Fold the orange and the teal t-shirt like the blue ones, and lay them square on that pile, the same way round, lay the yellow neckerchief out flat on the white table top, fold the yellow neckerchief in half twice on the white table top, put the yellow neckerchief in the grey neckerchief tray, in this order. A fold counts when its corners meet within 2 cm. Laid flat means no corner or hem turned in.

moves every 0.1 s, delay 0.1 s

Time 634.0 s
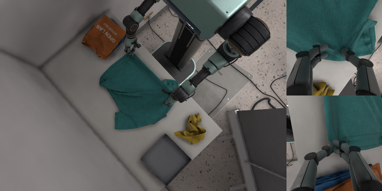C584 R484822354496592460430469436000t500492646i512503648m488503646e541731422 L545820280487599501547505588035t500528646i512476647m488476647e610736327

Rm500491496 L502501500t500498499
Lt500497499
Lt500501500i500497500m500497500
L500502500t500510500i500489500m500489500
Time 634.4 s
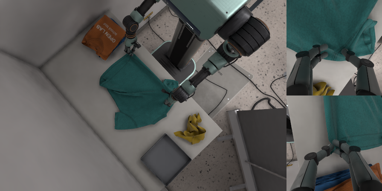C584 R484822354496592460429469436000t500492646i512503648m488503646e541731422 L545820280488599501548505588034t500527645i512476647m488476646e610736327

L497502501t500513500i500488500m500488500
L494502501t500513499
L493502502t500509499
L493502502
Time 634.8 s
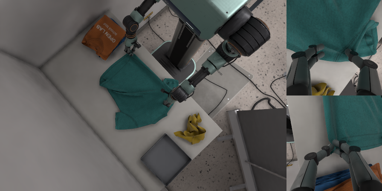C584 R484822354496592460430469436000t500492646i512503648m488503646e541731422 L543821280488599501548505588056t500538645i512466647m488466647e608736327

L494502501t500502500
L494501500t500497500
L495500501t500495501
L496498502t500494501
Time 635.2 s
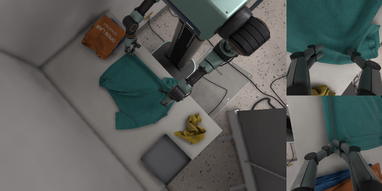C584 R484822354496592460430469436000t500492646i512503648m488503646e541731422 L540821281488599501548505588062t500543645i512464646m488464646e605737328

L498496502
L499494502t500498500
L500494503
L501493503
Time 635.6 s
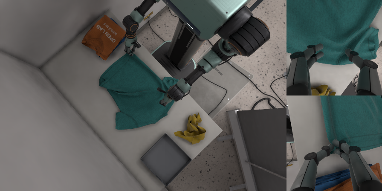C584 R484822354496592460430469436000t500492646i512503648m488503646e541730422 L538819282488599501548505588056t500537646i512464646m488464646e604737329

L502492503
L502493503
L501494503
L501497502
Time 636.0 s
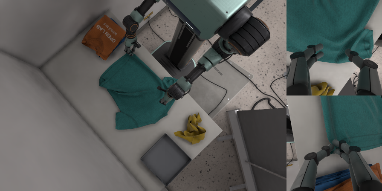C584 R484822354496592460430469436000t500492646i512503648m488503646e541730422 L538815283488599501548505588056t500537645i512464646m488464646e604736332

hold
hold
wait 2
L503501502500500501500t500494500i500506500m500506500
L504501504t500498500i500501500m500501500
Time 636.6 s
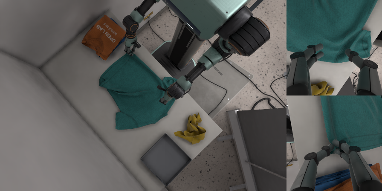C584 R484822354496592460430469436000t500492646i512503648m488503646e541731422 L538814284488599501548505588056t500537645i512464646m488464646e604736333

L507501509501499503500t500491498i500506499m500506499
L508501513501499505500t500497500i500503500m500503500
L511501519501500506500t500495500i500505500m500505500
L513501523502500507500t500497501i500504501m500504501
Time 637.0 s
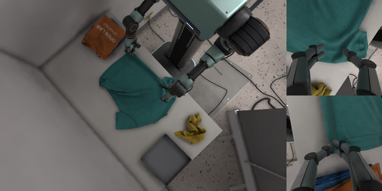C584 R484822354496592460430469436000t500492646i512503648m488503646e541730422 L540814287484599502547506588045t500530645i512469646m488469646e607734336

L515501526502499508500t500496500i500504500m500504500
L514502525502499508500
L514505526502499508500t500486496i500511497m500511497
L513507524502499508500t500499500i500502500m500502500
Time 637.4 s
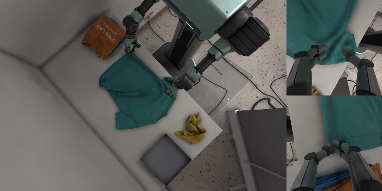C584 R484822354496592460430469436000t500492646i512503648m488503646e541731422 L544814298474596504545509589037t500527645i512473647m488473646e616729344

L512507521502500507500t500493498i500506499m500506499
L510506517502500506500t500506502i500497501m500497501
L507505511i500498501m500498501
L505504506500500502500
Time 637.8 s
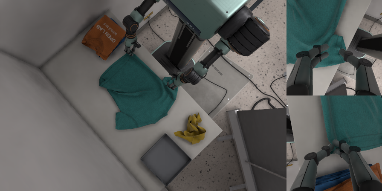C584 R484822354496592460430469436000t500492646i512503648m488503646e541731422 L548816307465593506544511589026t500521644i512478646m488478646e622724348

L503503503500500501500
hold
hold
hold
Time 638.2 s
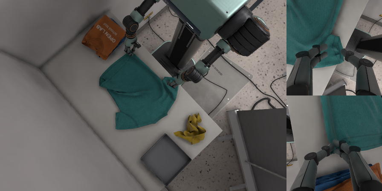C584 R484822354496592460430469436000t500492646i512503648m488503646e541731422 L549816309463593506543511589033t500526645i512475647m488476647e623723349

L501503500500500501500
L500505501
L499509503500499502500
L498512505499498503500
L499513505499498503500
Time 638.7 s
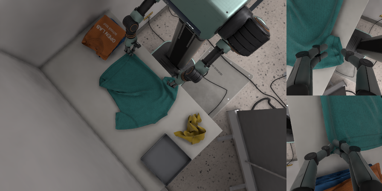C584 R484822354496592460430469436000t500492646i512503648m488503646e541731422 L549818309462592506543512590033t500526645i512475647m488476647e622723349

L499514504499498503500
L500515502
L501514500
L501511499
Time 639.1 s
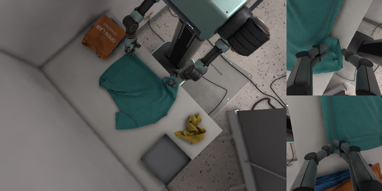C584 R484822354496592460430469436000t500492646i512503648m488503646e541731422 L547823311459591504540514591033t500526645i512475647m488476647e620724349

L501508500
L502506500
L502504500
hold
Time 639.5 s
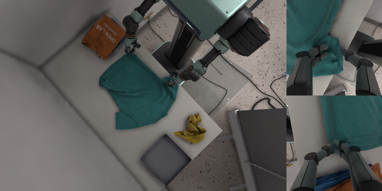C584 R484822354496592460430469436000t500492646i512503648m488503646e541731422 L547826311459591504540514591033t500526645i512475647m488476647e620725348

hold
hold
L501502500
L501503500t500501500
hold
hold
Lt500502501
L501503500
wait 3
L501503499t500496501i500505500m500505500
hold
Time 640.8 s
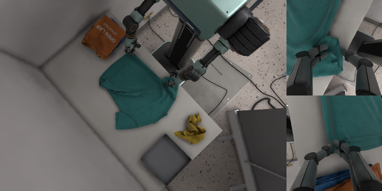C584 R484822354496592460430469436000t500492646i512503648m488503646e541731422 L547827311459591504540514591033t500525645i512475647m488476647e619725348

L500503498t500496500i500505500m500505500
Lt500494500i500505500m500505500
L500503497t500495500i500505500m500505500
Lt500495500i500505500m500505500
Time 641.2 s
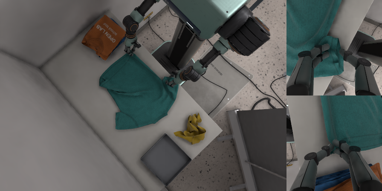C584 R484822354496592460430469436000t500492646i512503648m488503646e541731422 L547827311459591504540514591023t500521645i512481647m488481647e619725347

Lt500495500i500505500m500505500
L501503498t500495500i500505500m500505500
Lt500495500i500505500m500505500
Lt500495500i500505500m500505500
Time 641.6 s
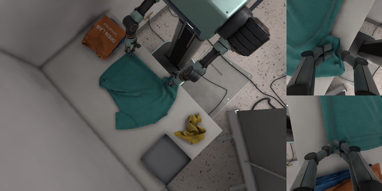C584 R484822354496592460430469436000t500492646i512503648m488503646e541731422 L547827310459591504540514591011t500515645i512486647m488486647e619725347

L501503499t500495500i500505500m500505500
Lt500495500i500505500m500505500
Lt500495500i500505500m500505500
Lt500495500i500506500m500505500
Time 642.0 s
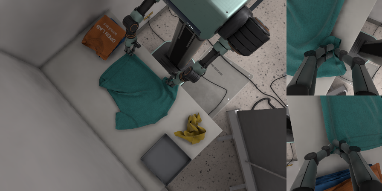C584 R484822354496592460430469436000t500492646i512503648m488503646e541731422 L546827309459591503540515590001t500509645i512492647m488490647e619726347

Lt500495500i500506500m500506500
Lt500494500i500506500
Lm500506499
Lt500498499i500506498m500507499
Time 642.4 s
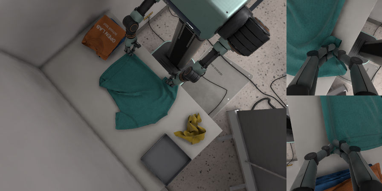C584 R484822354496592460430469436000t500492646i512503648m488503646e541731422 L546827309459591503540515590000t500506647i512494649m488492647e619726347

L503504502t500491496i500509496m500506498
Lt500480489i500518491m500515493
Lt500470482i500525486m500522488
Lt500468479i500527484m500525486
L503503501
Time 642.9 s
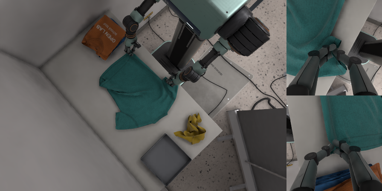C584 R484822354496592460430469436000t500492646i512503648m488503646e541731422 L546827309459591503540515590000t500503646i512497648m488494647e619726347

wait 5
Lm500524487
hold
hold
L502501500
L501497500
L501492499t500474482i500524486m500523488
L500489498t500479487i500519489m500518491
